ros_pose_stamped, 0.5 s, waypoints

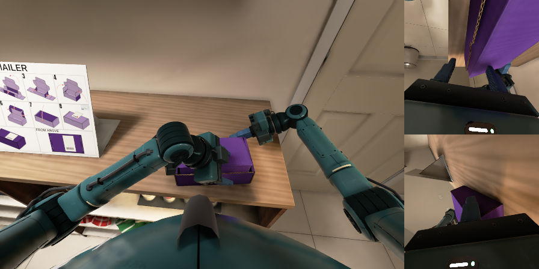R 521 -115 50, -4 90 -44, -4 -44 -90, 0. L 374 -72 98, 22 -56 -79, 96 0 27, 71. Base. Head -1 48. Camera 108 -1 525, 67 -1 -74, -1 -100 0
right_pose: {position: {x: 0.5207, y: -0.1151, z: 0.0505}, orientation: {x: -0.849, y: 0.006, z: 0.024, w: 0.529}}
right_gripper: {position: 0.0000}
left_pose: {position: {x: 0.3738, y: -0.0715, z: 0.0978}, orientation: {x: 0.697, y: 0.642, z: -0.115, w: 0.299}}
left_gripper: {position: 0.0706}
base: {forward: 0.0000, left: 0.0000, turn_left: 0.000}
head: {pan: -0.014, tilt: 0.833}

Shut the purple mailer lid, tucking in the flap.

left_pose: {position: {x: 0.3731, y: -0.0719, z: 0.0849}, orientation: {x: 0.692, y: 0.649, z: -0.126, w: 0.289}}
left_gripper: {position: 0.0704}
base: {forward: -0.0001, left: -0.0001, turn_left: 0.000}
head: {pan: -0.016, tilt: 0.833}
